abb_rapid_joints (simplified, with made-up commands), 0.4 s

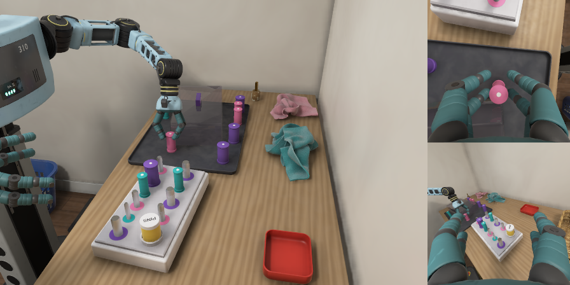R joints -10 41 44 121 -70 78 -122, 426 -320 323, 60 76 -26, 74 -65 -17, 112, tips 19 -66 131, 19 66 131, -19 66 131, -19 -66 131. L joints 63 69 -78 110 -89 64 -133, 444 221 78, 7 -37 -93, -98 -18 0, 25, tips 19 21 131, 19 -20 131, -19 -23 132, -19 23 132. Torso joints 701. Base. Camera 864 -713 682, -23 82 -53, 96 27 -1
T_ROB_R: MoveAbsJ [-10.3,40.9,43.6,121.3,-70.4,78.4,-121.9], v10, fine, tool0;
T_ROB_R: g_MoveTo 111.7;
T_ROB_R: Set_thumb [18.6,-65.9,131.2];
T_ROB_R: Set_index [18.6,65.7,131.2];
T_ROB_R: Set_middle [-18.6,65.7,131.2];
T_ROB_R: Set_ring [-18.6,-65.7,131.2];
T_ROB_L: MoveAbsJ [63.0,68.6,-78.1,110.2,-88.8,63.7,-132.6], v10, fine, tool0;
T_ROB_L: g_MoveTo 24.6;
T_ROB_L: Set_thumb [18.6,20.7,131.1];
T_ROB_L: Set_index [18.6,-20.1,131.1];
T_ROB_L: Set_middle [-18.6,-22.6,131.8];
T_ROB_L: Set_ring [-18.6,22.7,131.9];
Set_torso [701.4];
Set_base [0.0,0.0,0.0];

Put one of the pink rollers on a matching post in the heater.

T_ROB_L: MoveAbsJ [67.5,68.5,-75.1,113.2,-86.4,69.6,-128.3], v100, fine, tool0;
T_ROB_L: g_MoveTo 25.8;
T_ROB_L: Set_thumb [18.6,20.4,130.9];
T_ROB_L: Set_index [18.6,-20.9,131.2];
T_ROB_L: Set_middle [-18.6,-19.1,130.8];
T_ROB_L: Set_ring [-18.6,18.6,130.8];
Set_base [-0.2,-0.3,0.0];
